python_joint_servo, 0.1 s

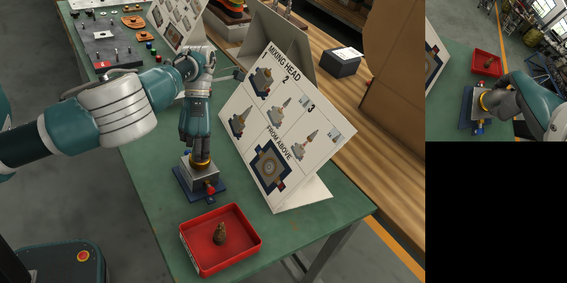R joints 111 2 -117 71 106 -110 159, 554 -9 128, 1 -1 -100, -18 -98 0, 34, tips 13 22 124, 23 71 125, 5 72 125, -10 43 56, -22 42 51. Torso joints 580. Camera 421 -574 723, 20 69 -70, 98 -21 7
arm.servo_j([1.945, 0.042, -2.033, 1.234, 1.853, -1.918, 2.777])
arm.gripper.move(0.034)
arm.move_thumb(0.013, 0.022, 0.124)
arm.move_index(0.023, 0.071, 0.125)
arm.move_middle(0.005, 0.072, 0.125)
arm.move_ring(-0.010, 0.043, 0.056)
arm.move_little(-0.022, 0.042, 0.051)
torso.move(0.580)

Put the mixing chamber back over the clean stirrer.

arm.servo_j([1.942, 0.010, -2.072, 1.157, 1.946, -1.931, 2.853])
arm.gripper.move(0.020)
arm.move_thumb(0.015, 0.029, 0.123)
arm.move_index(0.023, 0.067, 0.124)
arm.move_middle(0.006, 0.068, 0.124)
arm.move_little(-0.021, 0.041, 0.051)
